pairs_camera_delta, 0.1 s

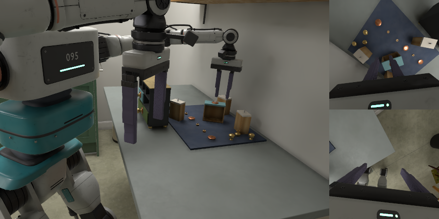R -42 33 566, -6 93 36, -38 31 -87, 128. L 262 -67 1152, -6 93 36, -92 -19 35, 37. Base. Camera 497, 6 -93 -36

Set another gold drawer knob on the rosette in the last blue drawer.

R: position x=+0 y=+0 z=+0 | L: position x=+12 y=+21 z=-51 rotation rx=+0.4 ry=-6.6 rz=-2.5 | base forward=+0 left=+0 turn_left=+0.0
